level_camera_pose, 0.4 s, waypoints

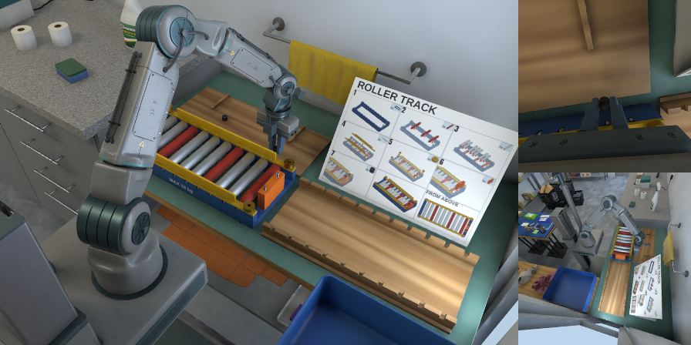R 61 852 966, 0 100 1, 78 0 -63, 17. Base. Camera 912, 1 70 71, 100 -1 0
R515713492500600501578500437017 B500500500

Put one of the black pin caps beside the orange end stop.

R515697478500600500561500421000
